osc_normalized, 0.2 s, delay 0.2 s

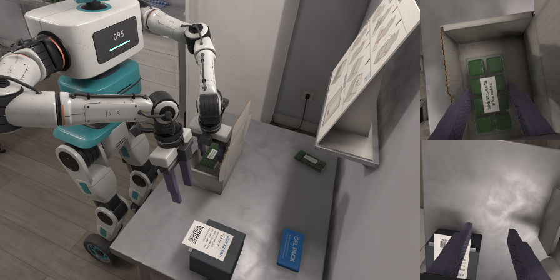R 517 -256 138, 18 0 -98, -3 100 0, 56. L 501 -14 63, -3 27 -96, 100 4 -2, 58. Base. Camera 770 -696 741, -29 71 -64, 91 42 5

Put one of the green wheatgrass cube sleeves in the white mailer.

[0.000, 0.000, 0.000, 0.000, 0.000, 0.000, 0.13, 0.003, -0.001, -0.061, 0.001, 0.003, 0.003, 0.14, 0.000, 0.000, 0.000]
